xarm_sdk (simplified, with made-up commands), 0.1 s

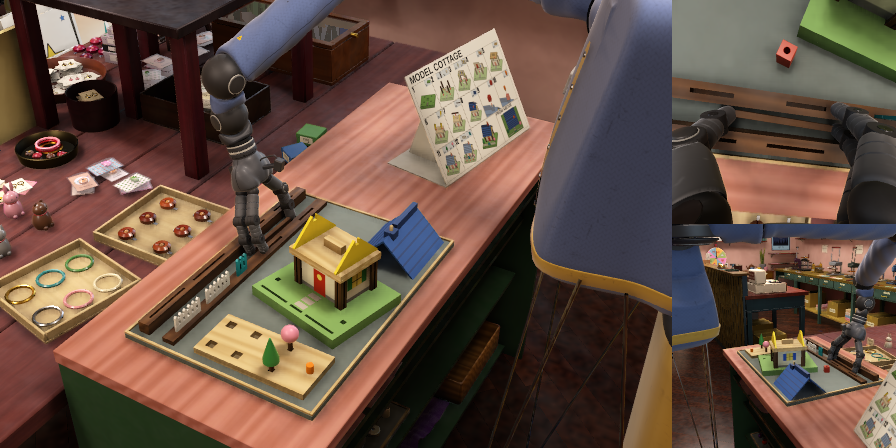R 735 -112 37, -35 7 -93, 11 99 3, 128, tips 0 -76 177, 15 72 179, -15 78 178. Camera 95 1303 1107, 27 -78 -57, -94 -33 0
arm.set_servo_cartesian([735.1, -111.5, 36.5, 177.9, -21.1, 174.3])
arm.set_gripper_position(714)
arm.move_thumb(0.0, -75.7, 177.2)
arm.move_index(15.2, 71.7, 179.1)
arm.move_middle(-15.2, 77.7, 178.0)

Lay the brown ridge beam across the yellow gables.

arm.set_servo_cartesian([735.0, -111.0, 49.8, 178.0, -21.1, 174.3])
arm.set_gripper_position(623)
arm.move_thumb(0.0, -66.2, 178.9)
arm.move_index(15.2, 68.2, 179.7)
arm.move_middle(-15.2, 66.8, 180.0)
